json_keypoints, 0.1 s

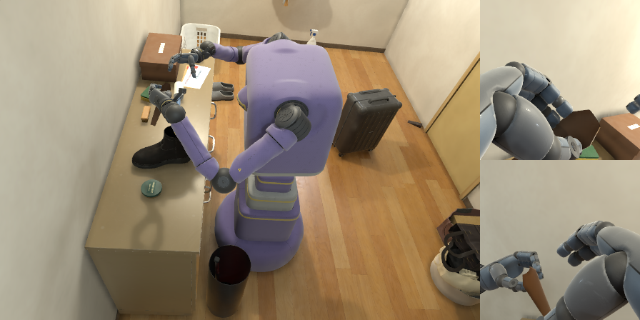R 479 -83 1157, 5 95 -31, 94 6 33, 83, tips 17 -11 104, 26 92 107, 7 92 107. L 543 38 1141, -10 -90 -43, -96 20 -19, 22, tips 17 -19 106, 26 -57 106, 7 -57 106. Camera 333 1124 1985, -8 -66 -75, -99 1 11
{"right": {"points": [473.3, -197.1, 1194.0, 430.7, -86.4, 1139.6, 527.2, -80.1, 1173.7], "thumb": [16.7, -10.8, 104.2], "index": [26.3, 91.8, 106.6], "middle": [7.2, 91.8, 106.6]}, "left": {"points": [555.5, 145.1, 1192.3, 522.9, 41.8, 1136.5, 563.4, 33.3, 1144.6], "thumb": [16.6, -19.2, 105.7], "index": [26.3, -57.0, 106.1], "middle": [7.2, -57.0, 106.1]}}

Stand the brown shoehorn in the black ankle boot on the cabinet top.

{"right": {"points": [473.3, -197.2, 1194.1, 430.7, -86.5, 1139.6, 527.3, -80.1, 1173.7]}, "left": {"points": [536.1, 177.2, 1198.4, 512.4, 65.1, 1160.1, 539.2, 61.5, 1164.0], "thumb": [17.9, -33.5, 102.5], "index": [26.3, -49.2, 102.9], "middle": [7.2, -53.2, 105.0]}}
